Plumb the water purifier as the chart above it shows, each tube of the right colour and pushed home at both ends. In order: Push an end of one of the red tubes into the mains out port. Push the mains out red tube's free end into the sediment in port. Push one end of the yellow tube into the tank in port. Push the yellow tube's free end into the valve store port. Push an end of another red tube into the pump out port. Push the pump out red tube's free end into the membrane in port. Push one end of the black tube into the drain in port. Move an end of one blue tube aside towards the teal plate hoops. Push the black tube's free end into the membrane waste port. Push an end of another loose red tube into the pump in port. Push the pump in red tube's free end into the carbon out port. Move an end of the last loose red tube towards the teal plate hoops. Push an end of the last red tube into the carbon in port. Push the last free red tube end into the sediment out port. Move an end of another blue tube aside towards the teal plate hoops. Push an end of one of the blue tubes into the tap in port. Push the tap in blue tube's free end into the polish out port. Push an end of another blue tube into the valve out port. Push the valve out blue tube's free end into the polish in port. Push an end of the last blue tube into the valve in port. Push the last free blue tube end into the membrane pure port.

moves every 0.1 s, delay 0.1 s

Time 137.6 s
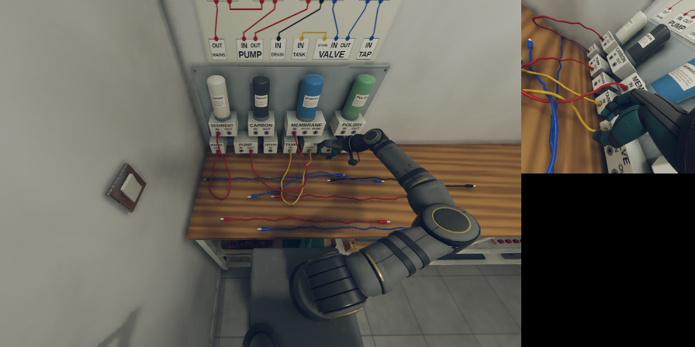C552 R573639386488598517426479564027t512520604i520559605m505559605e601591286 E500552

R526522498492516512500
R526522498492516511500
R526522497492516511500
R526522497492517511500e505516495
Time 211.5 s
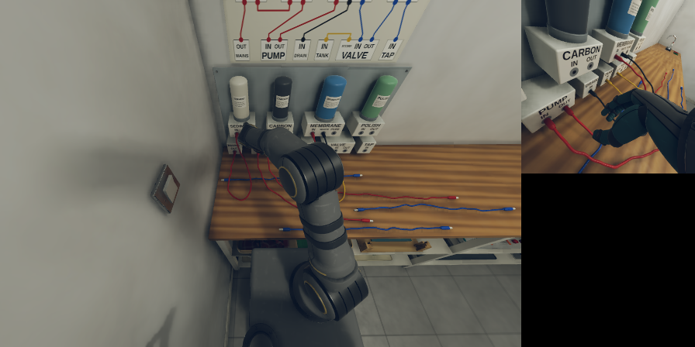C552 R509634386480591536596512524026t513520605i520559605m505558605e524556296 E500552

hold
hold
B500501500
B499508500
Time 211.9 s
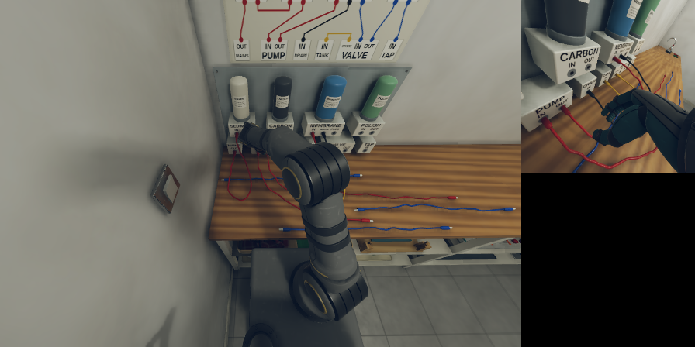C552 R510633385481592535596511525026t513520605i520559605m505558605e525555295 E500552

B496517500
B495522500
B497516500
hold
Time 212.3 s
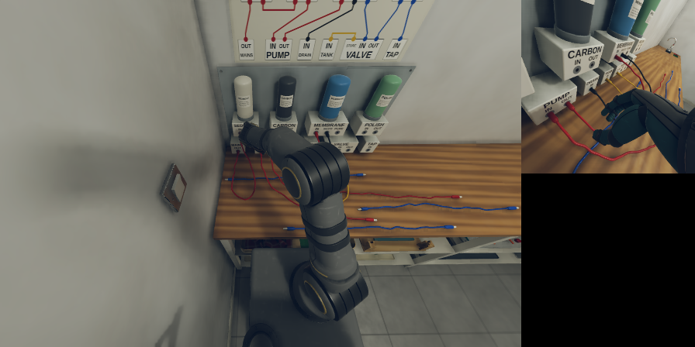C552 R510633385481592535596511525026t513520605i520559605m505558605e525555295 E500552

hold
hold
hold
hold
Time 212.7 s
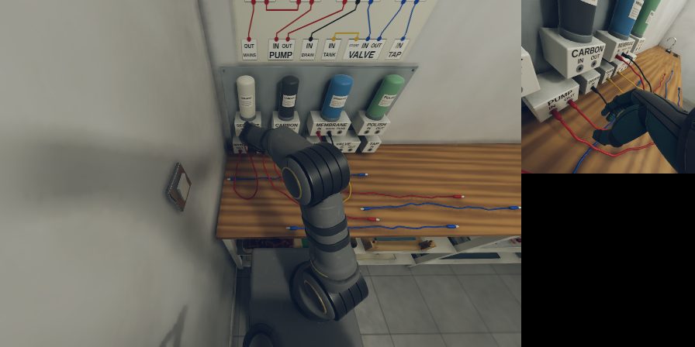C552 R510633385480592535596511524026t513520605i520559605m505558605e524555295 E500552

hold
R503500500
R511501497499497498500
R522502493497493496500
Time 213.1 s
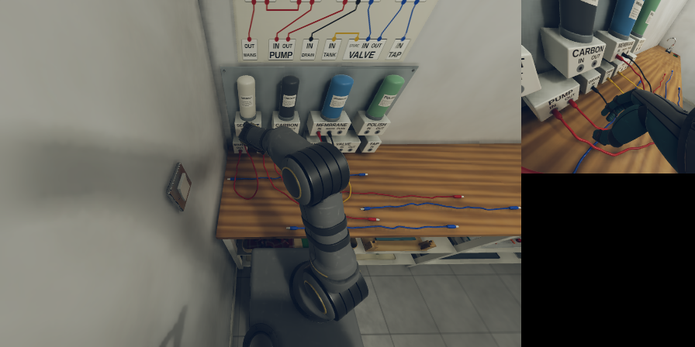C552 R510633385481592535596511525026t513520605i520559605m505558605e525555295 E500552

R536503489495489494500
R547504486494486493500
R554505484493484492500
R557505482492483491500
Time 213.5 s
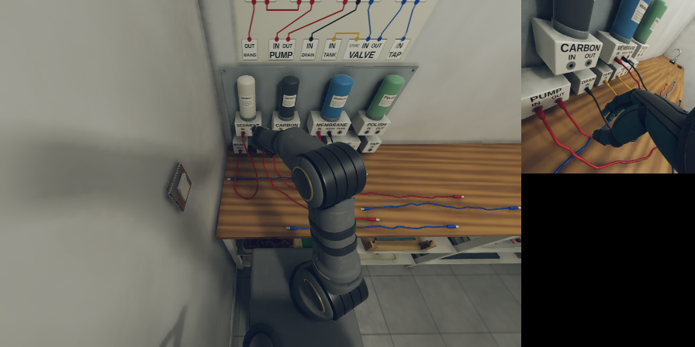C552 R521635381483595528593506536026t513520605i520559605m505558605e530552291 E500552

R557505482492483490500
R557506482492483490500
R558506482492483491500
R558507481492482491500
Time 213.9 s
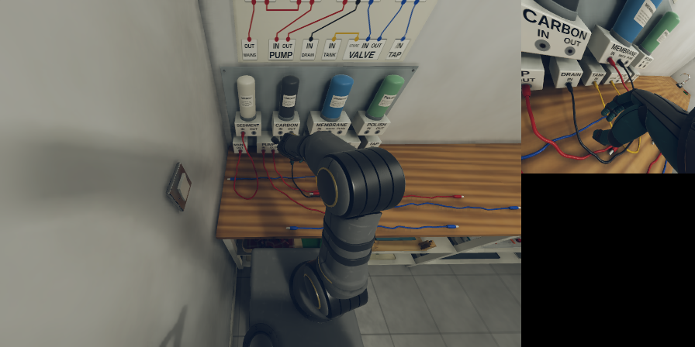C552 R543637374490598515583500555026t513520605i520559605m505558605e537548286 E500552

R558508480494483490500
R556509480495483490500
R556511479496484489500
R554513478496485489500
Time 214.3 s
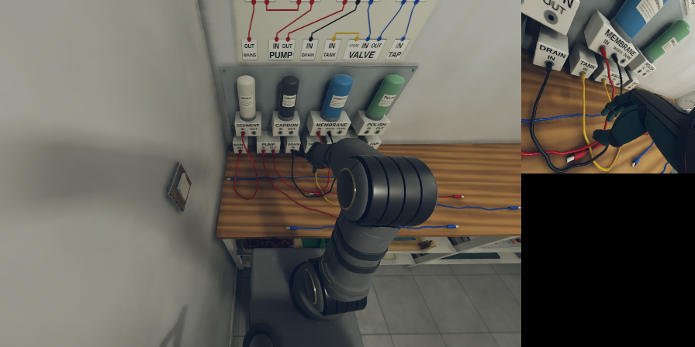C552 R564640367500600506568496573026t513520605i520559605m505558605e542546281 E500552

R546512479497487491500
R537510482498489493500
R532509484499490494500
R530510483499491494500
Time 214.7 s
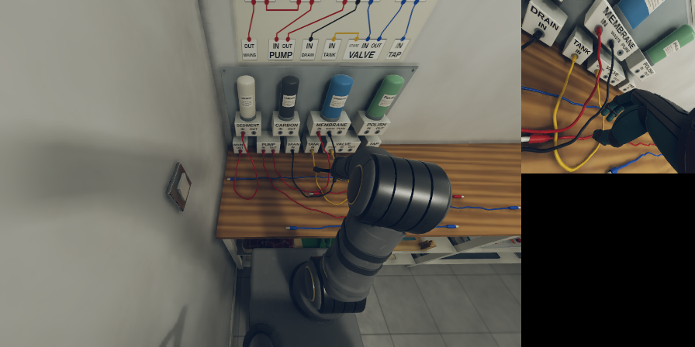C552 R583644359512599503553491584026t513520605i520559605m505558605e545546281 E500552

R527512481498492494500
R526512480499492494500
R526513479500491494500
R531516472500489493500
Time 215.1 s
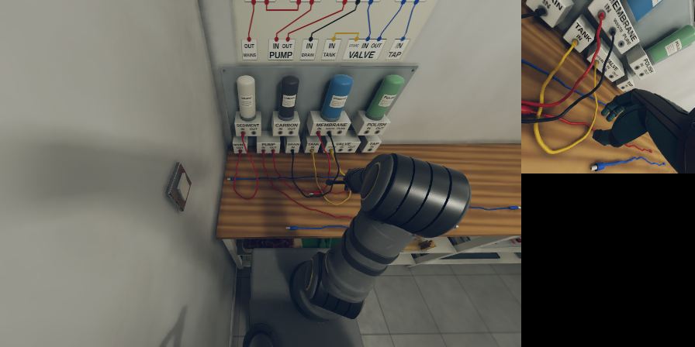C552 R593648352519598503543489589026t513520605i520559605m505558605e550546280 E500552

R536520465500487492500
R539523461501486491500
R538524461501486491500
R536525465501486491500
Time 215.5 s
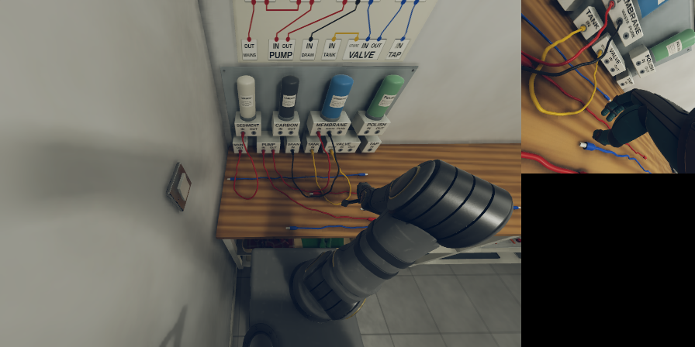C552 R606655340528596507528485595026t513520605i520559605m505558605e561548278 E500552

R534525470501486491500
R528521479501488492500
R521516486501491494500
R511509493
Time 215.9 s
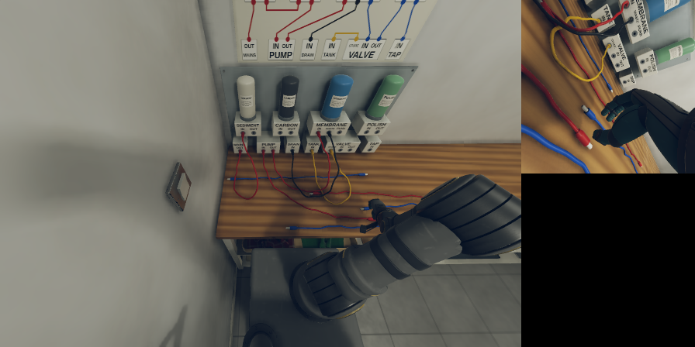C552 R619664329536592515509481598026t513520605i520559605m505558605e575554277 E500552

R505504497500498498500
hold
R500500501
hold
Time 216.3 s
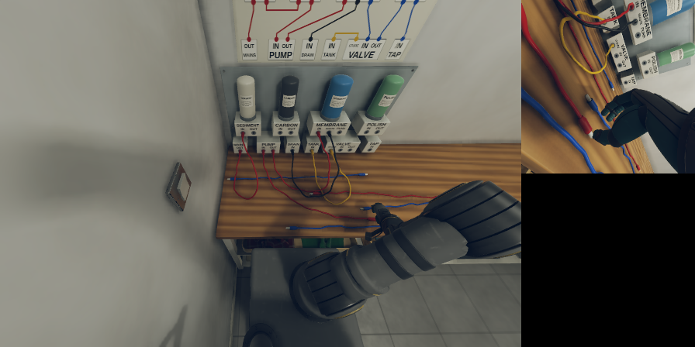C552 R622666327539591517504480598026t513520605i520559605m505558605e579557277 E500552

hold
hold
hold
R499500502
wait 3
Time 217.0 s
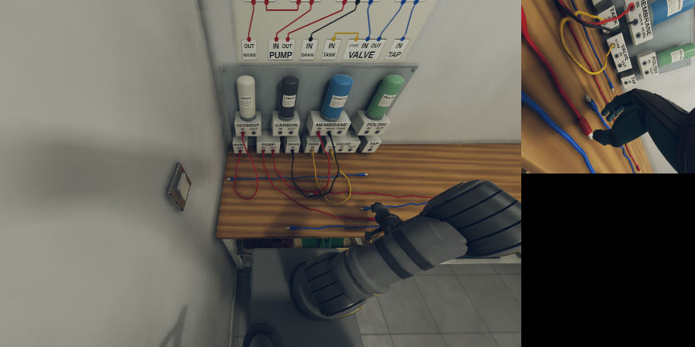C552 R622667328539591517504480598026t513520605i520559605m505558605e579557277 E500552

R497506500500502500500t500502500i500498500m500498500
R494512500500503500500t500505499i500499500
R493517500500503500500t501516496i499493499m500493498
R494517500t500503499i500499500m500499500
